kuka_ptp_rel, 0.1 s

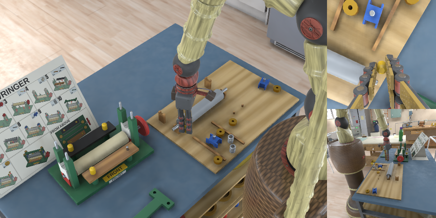R joints -2 18 48 97 0 17 -27, 486 18 947, 0 0 -100, -49 87 0, 16. Torso joints 413. Base. Camera -245 782 2110, 52 -47 -71, -70 -71 -4

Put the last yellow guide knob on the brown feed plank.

PTP_REL {A1 -1.86, A2 -0.86, A3 -1.00, A4 -0.04, A5 0.00, A6 1.58, A7 2.36}
GRIP(9.0)
